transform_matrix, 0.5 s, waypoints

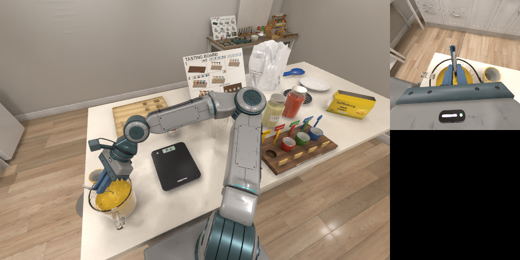R 347 285 152, -22 71 -67, 95 31 2, 9. Base. Head -24 44. Camera -1 116 642, 66 -29 -69, -41 -91 0
matrix: -0.220 0.950 -0.220 0.347 0.635 0.311 0.707 0.285 0.741 0.017 -0.672 0.152; gripper: 0.009
base: 0.000 0.000 0.000
head: -0.418 0.767

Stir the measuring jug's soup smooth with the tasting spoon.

matrix: -0.221 0.951 -0.217 0.327 0.636 0.309 0.707 0.306 0.739 0.019 -0.673 0.151; gripper: 0.000
